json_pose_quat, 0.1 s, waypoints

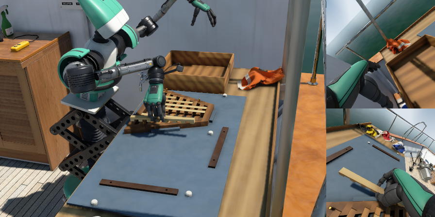R 472 -282 937, 17 1 -99, 1 -100 0, 0, tips 14 32 124, 21 61 125, 6 34 76, -13 63 122, -19 33 63. L 462 473 1101, 0 0 -100, -100 0 0, 96, tips 15 12 123, 21 -106 124, 4 -106 125, -12 -107 122, -28 -104 102. Base. Camera 923 -1483 1677, -31 82 -48, 95 32 -6
{"right": {"position": [0.472, -0.282, 0.937], "rotation": [0.003, -0.996, -0.005, -0.085], "gripper": 0.000, "thumb": [0.014, 0.032, 0.124], "index": [0.021, 0.061, 0.125], "middle": [0.006, 0.034, 0.076], "ring": [-0.013, 0.063, 0.122], "little": [-0.019, 0.033, 0.063]}, "left": {"position": [0.462, 0.473, 1.101], "rotation": [0.001, 0.708, -0.707, -0.001], "gripper": 0.096, "thumb": [0.015, 0.012, 0.123], "index": [0.021, -0.106, 0.124], "middle": [0.004, -0.106, 0.125], "ring": [-0.012, -0.107, 0.122], "little": [-0.028, -0.104, 0.102]}, "base": [0.000, 0.000, 0.000]}

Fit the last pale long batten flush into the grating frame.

{"right": {"position": [0.476, -0.206, 0.938], "rotation": [0.005, -0.997, -0.023, -0.067], "thumb": [0.014, 0.040, 0.122], "index": [0.021, 0.056, 0.124], "ring": [-0.013, 0.062, 0.122]}, "left": {"rotation": [0.000, 0.707, -0.707, 0.000]}}
